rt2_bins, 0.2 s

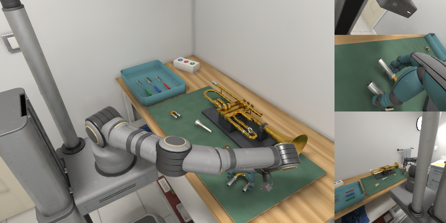R 408 -260 32, 0 0 -100, -36 93 0, 58, tips 14 5 104, 20 75 105, 5 76 105. Base. Camera -11 -626 747, 33 73 -60, 88 -47 -8

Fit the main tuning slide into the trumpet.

0 135 130 145 129 127 101 119 128 128 128 128 128 128 128 128 128 128 128 128
